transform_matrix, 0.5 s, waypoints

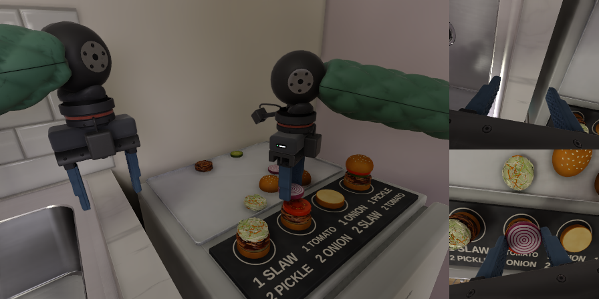R 629 -89 85, 0 0 -100, 49 -87 1, 50. L 695 230 135, 0 0 -100, 18 -98 0, 69. Base. Camera 304 190 337, 85 -37 -37, -41 -91 -5
right matrix: 0.873 0.488 0.004 0.629 0.488 -0.873 -0.004 -0.089 0.002 0.005 -1.000 0.085; gripper: 0.050
left matrix: 0.984 0.177 -0.005 0.695 0.177 -0.984 -0.005 0.230 -0.006 0.004 -1.000 0.135; gripper: 0.069
base: 0.000 0.000 0.000

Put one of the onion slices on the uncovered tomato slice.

right matrix: 0.885 0.465 0.000 0.608 0.465 -0.885 -0.001 -0.089 0.000 0.001 -1.000 0.070; gripper: 0.049
left matrix: 0.984 0.178 -0.005 0.696 0.178 -0.984 -0.005 0.230 -0.006 0.004 -1.000 0.134
